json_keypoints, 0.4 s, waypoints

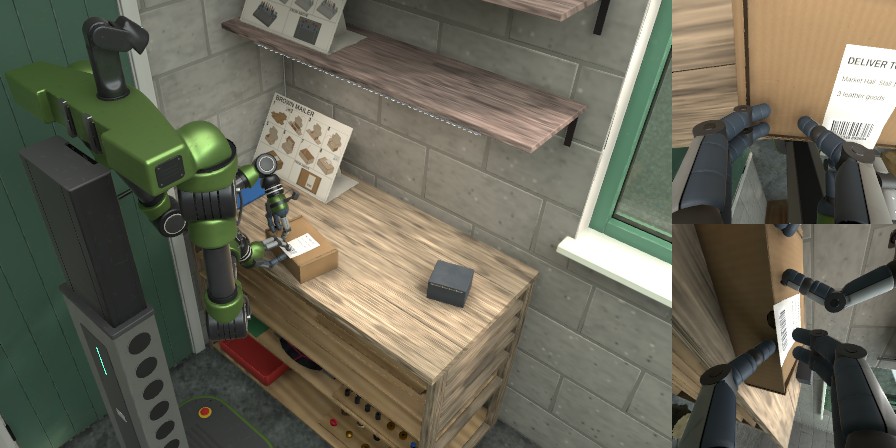R 466 -14 944, 92 -21 -34, 33 -7 94, 18, tips 0 -18 146, 12 17 147, -12 16 147. L 527 65 949, 1 0 -100, -22 -98 0, 30, tips 0 24 145, 12 -23 146, -12 -23 146. Camera -544 -1165 2274, 58 53 -62, 67 -74 0
{"right": {"points": [356.2, 10.6, 985.1, 460.0, -13.0, 926.4, 472.6, -15.8, 962.3], "thumb": [0.0, -18.5, 145.8], "index": [11.5, 17.3, 147.0], "middle": [-11.5, 16.4, 146.8]}, "left": {"points": [525.9, 65.8, 1068.9, 521.1, 40.9, 949.0, 532.1, 89.5, 948.8], "thumb": [0.0, 24.0, 145.4], "index": [11.5, -22.8, 146.3], "middle": [-11.5, -22.9, 146.4]}}

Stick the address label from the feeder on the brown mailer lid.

{"right": {"points": [358.6, 10.9, 996.6, 462.4, -12.5, 937.8, 475.1, -15.3, 974.0], "thumb": [0.0, -18.9, 146.1], "index": [11.5, 17.4, 146.9], "middle": [-11.5, 16.7, 146.9]}, "left": {"points": [526.7, 65.4, 1064.9, 521.2, 40.5, 945.0, 532.2, 89.4, 944.8], "thumb": [0.0, 24.1, 145.7], "index": [11.5, -22.9, 146.3], "middle": [-11.5, -23.0, 146.0]}}
